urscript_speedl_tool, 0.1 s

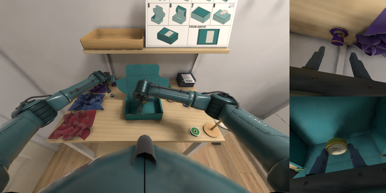R -11 460 418, -1 87 48, -100 1 -4, 48. L -261 453 623, -3 64 77, -100 0 -3, 60. Base. Head 0 46. Camera 527, 0 72 70, 100 0 0

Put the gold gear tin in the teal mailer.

speedl(in_tool([0.040, -0.006, 0.111, 0.00, 0.00, 0.00]), a=5) # right
rq_move(150) # right
speedl(in_tool([0.000, 0.000, 0.000, 0.00, 0.00, 0.00]), a=5) # left
rq_move(116) # left
set_base([0.000, 0.000, 0.00])
set_head([0.00, 0.00])
